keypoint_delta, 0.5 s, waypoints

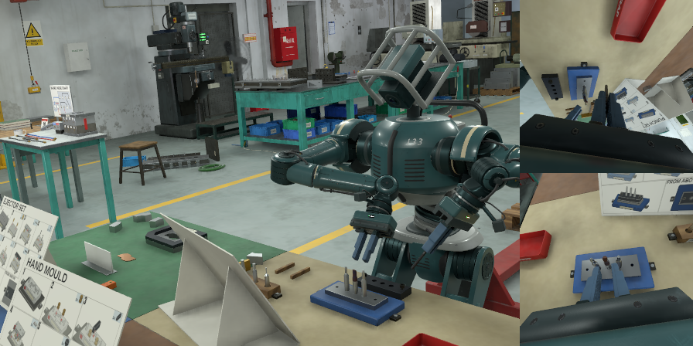R 218 577 1411, -46 71 -54, -76 0 65, 20. L 346 493 1226, -61 79 7, -63 -42 -66, 5. Base. Camera 703, -2 23 97, 100 9 0

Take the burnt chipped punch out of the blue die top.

R480531475499500500499500500 L500500500503502504497498497
